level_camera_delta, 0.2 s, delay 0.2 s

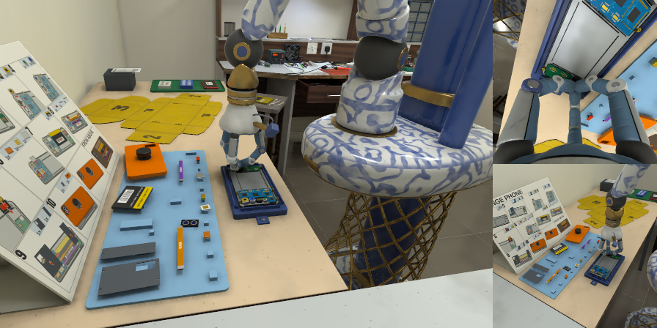R -2 333 609, -1 100 -2, -97 -1 -23, 0, tips 0 -8 134, 6 4 134, -7 4 134. Base. Camera 360, 2 47 88, 100 -5 0

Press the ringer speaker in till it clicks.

R500508501t500503498i494496496m504498497 B500500500
